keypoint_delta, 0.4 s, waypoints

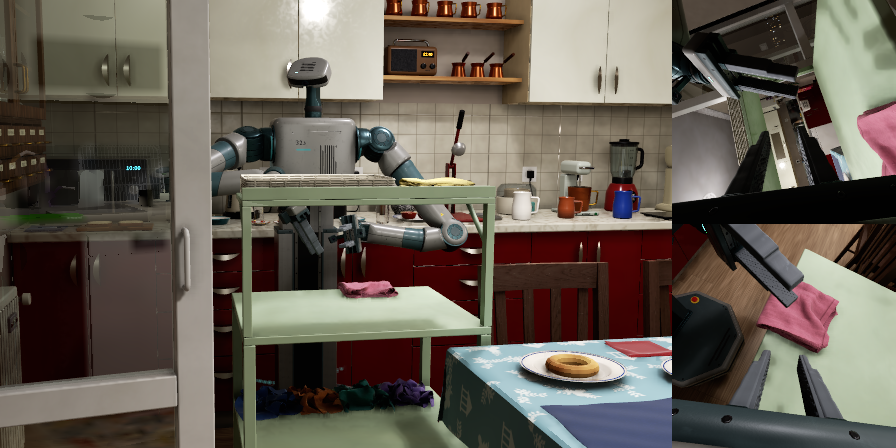R -61 363 2348, 49 86 11, 42 -12 -90, 40. L 21 332 2400, -24 -4 -97, 15 99 -8, 40. Base. Camera 1301, 0 12 99, 100 -1 0

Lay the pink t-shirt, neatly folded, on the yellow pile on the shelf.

R500500500 L507544560581581529604585483 B500500500
